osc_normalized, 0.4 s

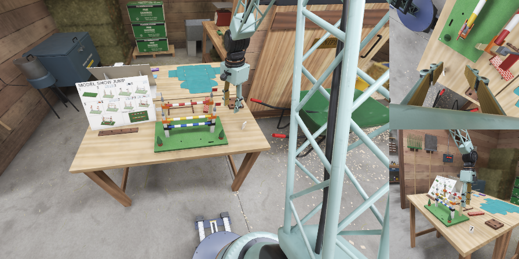R 750 26 197, -3 -11 -99, 83 55 -9, 75. Base. Camera 58 213 754, 66 3 -75, 4 -100 0

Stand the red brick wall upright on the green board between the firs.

[0.335, -0.134, -0.091, -0.235, 0.178, 0.667, -0.19, 0.000, 0.000, 0.000]
